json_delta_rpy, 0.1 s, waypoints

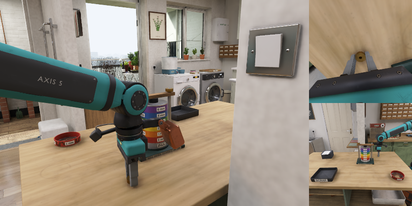R 678 -89 15, 0 0 -100, 51 86 0, 29. Base. Camera 324 -435 342, 78 58 -23, 59 -81 -2

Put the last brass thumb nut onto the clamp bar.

{"arm": {"position": {"x": 6.5, "y": 3.9, "z": 40.5}, "rotation": {"roll": 0.2, "pitch": -0.1, "yaw": 8.9}, "grip": 0.00}}
